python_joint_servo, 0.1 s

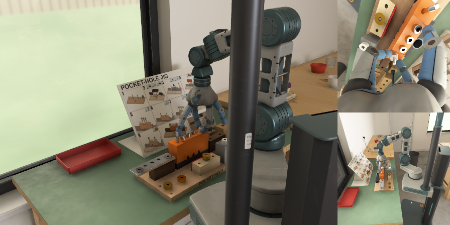R joints 29 -53 -9 129 0 60 16, 443 26 117, 0 0 -100, 99 14 0, 22, tips 0 -19 157, 97 0 156, 0 22 158, -97 0 156. Torso joints 583. Base. Camera -545 454 609, 89 -27 -37, -31 -95 -4
arm.servo_j([0.510, -0.925, -0.156, 2.252, -0.007, 1.045, 0.284])
arm.gripper.move(0.022)
arm.move_thumb(0.000, -0.019, 0.157)
arm.move_index(0.097, 0.000, 0.156)
arm.move_middle(0.000, 0.022, 0.158)
arm.move_ring(-0.097, 0.000, 0.156)
torso.move(0.583)
base.move(0.000, 0.000, 0.000)

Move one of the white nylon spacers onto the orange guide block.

arm.servo_j([0.509, -0.927, -0.200, 2.201, -0.001, 1.137, 0.255])
arm.gripper.move(0.036)
arm.move_thumb(0.000, -0.027, 0.157)
arm.move_index(0.114, 0.000, 0.145)
arm.move_middle(0.000, 0.028, 0.158)
arm.move_ring(-0.115, 0.000, 0.145)
